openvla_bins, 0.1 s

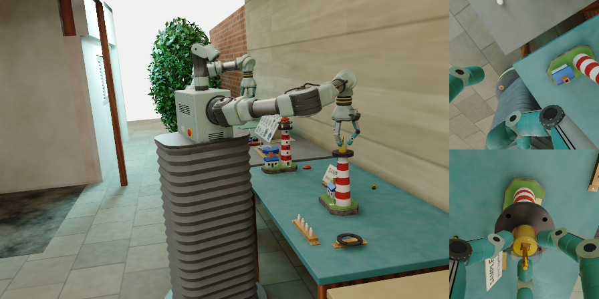R 475 -30 1477, 6 97 24, -96 0 27, 31, tips 0 -22 146, 21 12 146, -20 13 146. L 149 -282 2225, 6 97 23, 99 -9 12, 77, tips 0 -27 106, 49 -28 147, -49 -28 146. Base. Camera 643, -7 -97 -23

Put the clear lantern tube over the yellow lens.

128 129 128 128 128 128 28 128 128 128 128 128 128 128 128 128 128 128 128 128 128 128 137 128 128 128 128 128 128 128 128 128 128 128 128
